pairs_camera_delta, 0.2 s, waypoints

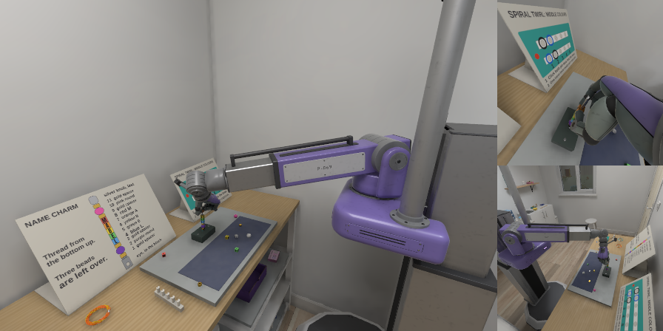R -190 192 956, -29 85 43, 47 -27 84, 0, tips 18 35 104, 19 58 104, 7 34 80, -8 30 72, -17 32 65. Camera 1398, 0 -95 -30

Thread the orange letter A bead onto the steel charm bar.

position x=-1 y=+10 z=+3 rotation rx=+1.3 ry=-0.8 rz=+2.4 grip=+1 thumb thumb_x=+0 thumb_y=-1 thumb_z=+0 index index_x=+0 index_y=+0 index_z=+0 middle middle_x=+0 middle_y=+0 middle_z=+0 ring ring_x=+0 ring_y=-1 ring_z=+0 little little_x=+1 little_y=+0 little_z=+0
